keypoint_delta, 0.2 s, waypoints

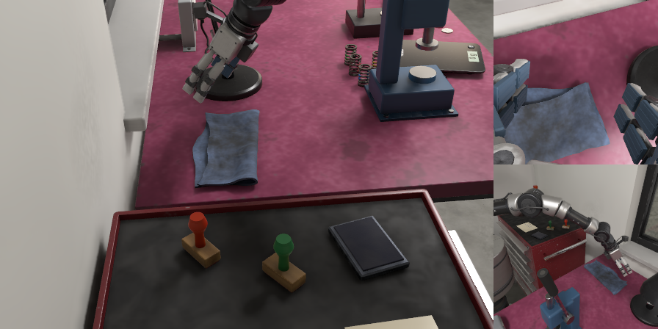R -105 577 1101, -48 85 24, 45 0 89, 105. Camera 1519, -2 59 81, 100 4 0

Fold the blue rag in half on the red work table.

done
